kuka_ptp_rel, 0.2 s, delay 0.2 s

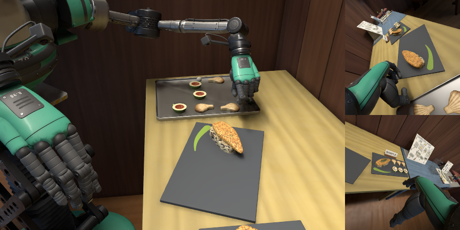R joints 84 63 -65 128 62 -87 61, 465 -182 226, 0 0 -100, 100 0 0, 96, tips 15 -12 123, 21 106 124, 4 106 125, -13 107 122, -28 104 102. L joints 42 65 -30 79 98 -72 -56, 520 403 77, -1 0 -100, -59 81 0, 17, tips 17 -23 106, 17 -67 108, 6 -44 74, -10 -40 66, -21 -39 59. Torso joints 257. Base. Camera 773 -359 504, -47 72 -51, 85 52 -4

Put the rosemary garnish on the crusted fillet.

L: PTP_REL {A1 -4.82, A2 5.56, A3 0.39, A4 4.15, A5 -3.78, A6 8.53, A7 15.52}
L: GRIP(11.9)
L: SET_thumb({thumb_x -0.2, thumb_y -1.0, thumb_z -0.4})
L: SET_index({index_x 0.5, index_y 1.8, index_z -1.0})
L: SET_middle({middle_x 0.2, middle_y -0.3, middle_z -1.2})
L: SET_ring({ring_x 0.0, ring_y -1.0, ring_z -0.5})
